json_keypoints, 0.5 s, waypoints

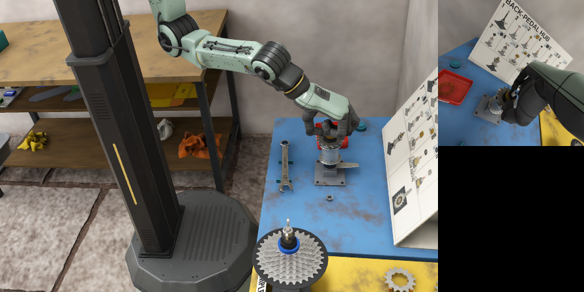R 544 -263 950, 4 -1 -100, 99 -13 4, 17, tips 22 31 129, 23 82 130, 8 53 89, -13 48 80. Base. Camera 490 -1179 1679, -20 76 -62, 98 14 -14
{"arm": {"points": [539.1, -261.9, 1070.0, 525.9, -260.2, 949.3, 562.4, -265.1, 950.9], "thumb": [22.5, 31.1, 128.7], "index": [22.8, 81.6, 130.3], "middle": [8.2, 52.6, 89.1], "ring": [-13.4, 48.4, 79.8]}, "base": [0.0, 0.0, 0.000]}

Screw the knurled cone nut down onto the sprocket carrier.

{"arm": {"points": [542.6, -263.5, 1069.1, 530.7, -271.2, 948.5, 561.9, -251.4, 949.9], "thumb": [22.4, 31.1, 128.7], "index": [23.5, 82.0, 130.2], "middle": [8.3, 52.5, 88.4], "ring": [-13.4, 48.6, 79.1]}, "base": [-0.1, 0.0, 0.000]}
